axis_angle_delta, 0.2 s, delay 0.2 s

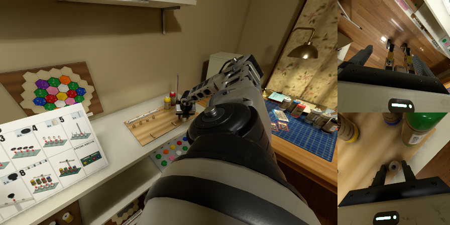R 255 -711 35, 18 -38 -91, -91 -42 0, 43. L 341 147 310, 0 0 -100, 0 -100 0, 110. Base. Head -66 35. Camera 76 -80 535, 33 -74 -58, -91 -41 0

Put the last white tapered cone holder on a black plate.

right position: 0.0 0.0 0.5; gripper: 0.0
left position: 0.0 0.0 0.0
base: 0.0 0.0 0.0
head: 0.1 0.0
